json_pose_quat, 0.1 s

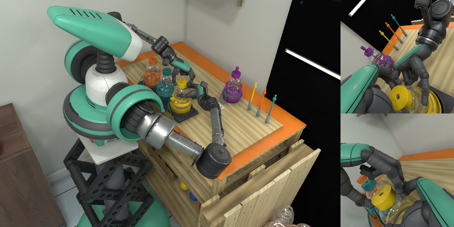R 404 10 1009, -47 81 -34, 86 51 1, 59, tips 15 15 124, 23 88 127, 5 89 125, -10 43 56, -22 41 51. L 406 16 1053, 0 0 -100, -86 51 0, 50, tips 15 -14 124, 24 -79 125, 6 -80 125, -10 -40 66, -21 -39 60. Base. Camera -295 -858 1848, 44 61 -66, 82 -57 2
{"right": {"position": [0.404, 0.010, 1.009], "rotation": [0.497, -0.406, -0.711, -0.288], "gripper": 0.059, "thumb": [0.015, 0.015, 0.124], "index": [0.023, 0.088, 0.127], "middle": [0.005, 0.089, 0.125], "ring": [-0.010, 0.043, 0.056], "little": [-0.022, 0.041, 0.051]}, "left": {"position": [0.406, 0.016, 1.053], "rotation": [0.000, 0.495, -0.869, 0.002], "gripper": 0.050, "thumb": [0.015, -0.014, 0.124], "index": [0.024, -0.079, 0.125], "middle": [0.006, -0.080, 0.125], "ring": [-0.010, -0.040, 0.066], "little": [-0.021, -0.039, 0.060]}, "base": [0.000, 0.000, 0.000]}

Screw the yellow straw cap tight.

{"right": {"gripper": 0.044, "thumb": [0.015, 0.047, 0.115], "index": [0.023, 0.080, 0.128], "middle": [0.006, 0.064, 0.120]}, "left": {"gripper": 0.040, "thumb": [0.015, -0.019, 0.124], "index": [0.024, -0.074, 0.125], "middle": [0.006, -0.075, 0.125]}}
